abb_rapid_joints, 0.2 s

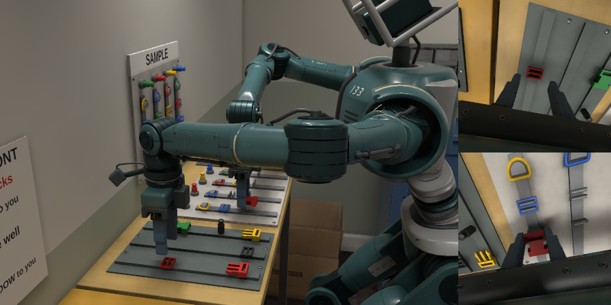R joints 106 -8 -106 86 -73 74 -91, 366 120 42, 0 -1 -100, 1 -100 1, 33. L joints 113 64 -117 95 -81 83 -152, 464 378 59, 0 0 -100, 1 -100 0, 47. Torso joints 281. Base. Camera 170 1119 503, 21 -92 -32, -98 -22 -1
T_ROB_R: MoveAbsJ [105.5,-7.9,-105.8,86.1,-72.5,74.2,-91.1], vmax, fine, tool0;
T_ROB_R: g_MoveTo 33.4;
T_ROB_L: MoveAbsJ [112.9,64.4,-117.3,95.3,-80.8,82.7,-151.6], vmax, fine, tool0;
T_ROB_L: g_MoveTo 47.3;
Set_torso [280.9];
Set_base [0.0,0.0,0.0];

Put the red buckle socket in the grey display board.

T_ROB_R: MoveAbsJ [105.0,-8.1,-106.3,85.7,-72.9,73.9,-91.3], vmax, fine, tool0;
T_ROB_R: g_MoveTo 22.0;
T_ROB_L: MoveAbsJ [112.3,63.8,-120.8,95.3,-81.1,78.6,-151.6], vmax, fine, tool0;
Set_torso [280.0];
Set_base [0.0,-0.1,0.0];
